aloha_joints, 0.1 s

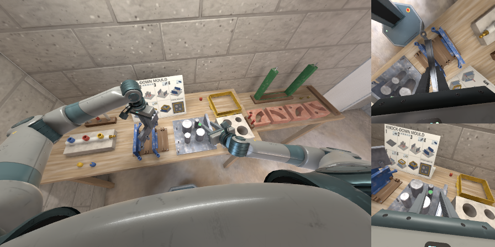R joints 16 54 -64 136 -15 -63 -111, 491 -201 988, 79 21 -57, 26 -97 0, 43. L joints 60 35 -74 113 67 -97 44, 526 143 1014, 0 0 -100, 48 88 0, 18. Torso joints 906. Base. Head -9 57. Camera 125 -11 1618, 53 -8 -84, -15 -99 0
[1.050, 0.605, -1.294, 1.968, 1.161, -1.691, 0.775, 0.14, 0.274, 0.945, -1.116, 2.380, -0.256, -1.107, -1.930, 0.33, 0.906, 0.000, 0.000, 0.000, -0.152, 0.998]

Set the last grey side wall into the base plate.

[1.083, 0.581, -1.328, 1.958, 1.180, -1.680, 0.580, 0.00, 0.273, 0.946, -1.116, 2.381, -0.258, -1.107, -1.930, 0.33, 0.906, 0.000, 0.000, 0.000, -0.150, 0.997]
